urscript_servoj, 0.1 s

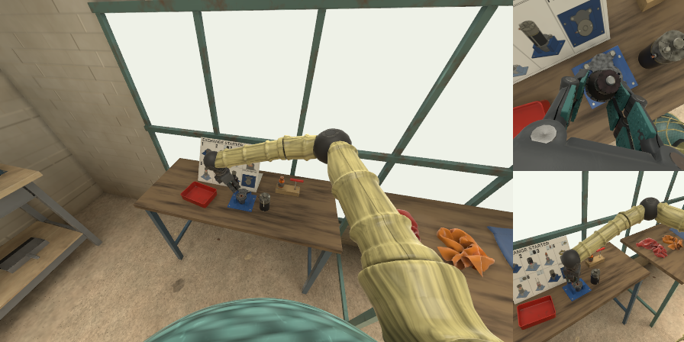R joints 93 13 70 86 -105 -84 -41, 817 51 157, 24 -30 -92, -88 -46 -8, 40. Torso joints 787. Camera 135 -9 825, 76 -8 -64, -10 -99 0
servoj([1.6185, 0.2183, 1.2202, 1.4955, -1.8278, -1.4619, -0.7076])
rq_move(165)
set_torso([0.787])

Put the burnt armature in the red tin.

servoj([1.5936, 0.2244, 1.2670, 1.4638, -1.7911, -1.3990, -0.6348])
rq_move(187)
